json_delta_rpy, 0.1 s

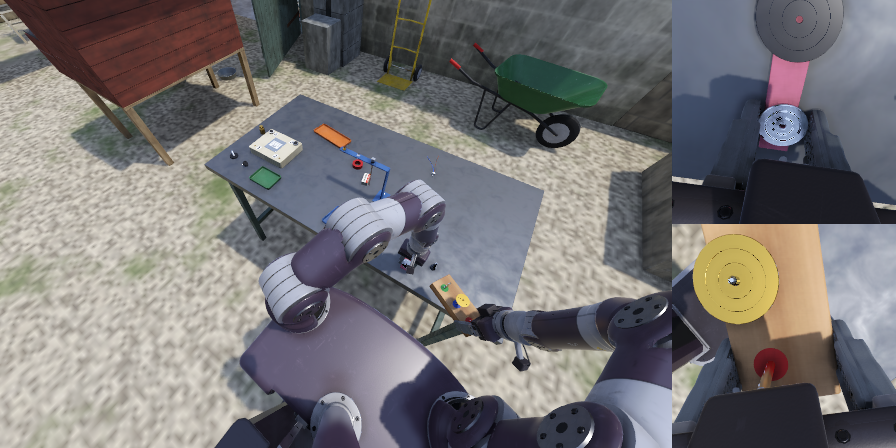R 348 -187 979, 13 28 -95, 89 -46 -1, 70. L 464 46 852, 1 0 -100, 5 -100 0, 37. Base. Camera -1 41 1725, 43 33 -84, 61 -80 0

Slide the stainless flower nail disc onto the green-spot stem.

{"right": {"grip": 0.64}, "left": {"position": {"x": 0.1, "y": 0.0, "z": 7.0}, "rotation": {"roll": 0.0, "pitch": 0.0, "yaw": -1.0}, "grip": 0.32}}
